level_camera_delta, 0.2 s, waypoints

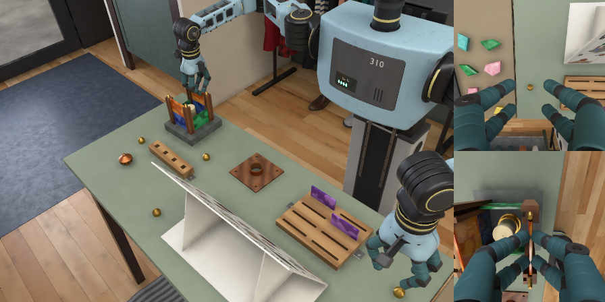R -175 751 1146, 0 100 0, 70 0 72, 0, tips 18 -6 130, 19 9 131, -19 9 130, -19 -6 130. L 242 644 369, 0 100 0, -67 0 74, 34, tips 19 25 131, 19 -25 131, -19 -25 131, -19 25 131. Base. Camera 895, -6 67 74, 100 10 0

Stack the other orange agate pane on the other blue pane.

R500505500500500499500t500498500i500502500m500502500r500498500 L499500500500500500500t500500500i500500500m500500500r500501500 B500500500
